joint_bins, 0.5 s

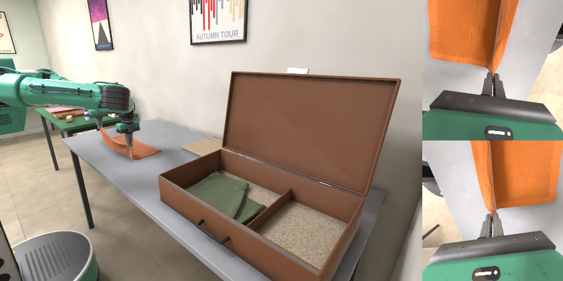R joints 82 45 -101 106 -97 78 -30, 533 -214 899, -6 -1 -100, 100 4 -6, 5. L joints 86 47 -106 104 -94 74 -35, 550 244 899, -6 0 -100, -100 4 6, 4. Torso joints 689. Base. Camera 27 -1348 1345, 66 66 -35, 70 -71 -1

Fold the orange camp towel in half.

130 109 135 82 156 145 102 15 128 107 136 81 156 148 102 0 128 128 128 128
